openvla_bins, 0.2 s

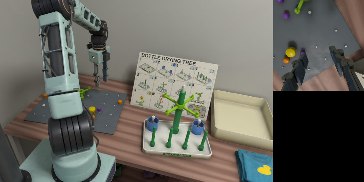R -184 -55 1107, -4 82 57, 48 -48 73, 52. Base. Camera 747, 5 -82 -57

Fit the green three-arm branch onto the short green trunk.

98 130 150 129 104 112 97 128 128 128
